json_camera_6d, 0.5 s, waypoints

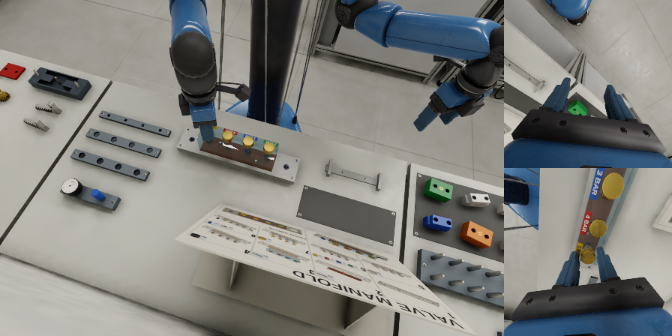R -108 -95 696, -3 44 90, 17 89 -43, 34. L 442 -115 705, -3 44 90, 95 -25 16, 64. Base. Camera 1534, 3 -44 -90
{"right": {"position": [-0.108, -0.095, 0.696], "rotation": [0.985, -0.140, 0.106, 0.172, 0.887, -0.429], "gripper": 0.034}, "left": {"position": [0.442, -0.115, 0.705], "rotation": [-0.297, -0.862, 0.411, 0.954, -0.252, 0.159], "gripper": 0.064}, "base": [0.000, 0.000, 0.000]}

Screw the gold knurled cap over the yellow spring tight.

{"right": {"position": [-0.108, -0.096, 0.696], "rotation": [0.303, -0.851, 0.429, 0.952, 0.285, -0.107], "gripper": 0.034}, "left": {"position": [0.442, -0.115, 0.706], "rotation": [-0.297, -0.862, 0.411, 0.954, -0.252, 0.159], "gripper": 0.064}, "base": [0.000, 0.000, 0.000]}
